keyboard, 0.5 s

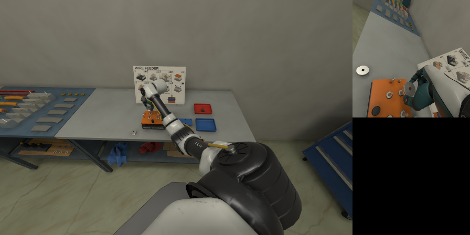R -185 546 596, 0 100 0, -80 0 60, 21, tips 15 22 124, 16 71 125, 6 45 63, -10 43 56, -22 42 51. Base. Head -43 47. Camera 675, 0 73 68, 100 0 0

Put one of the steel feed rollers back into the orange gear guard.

> d2 f31 x15
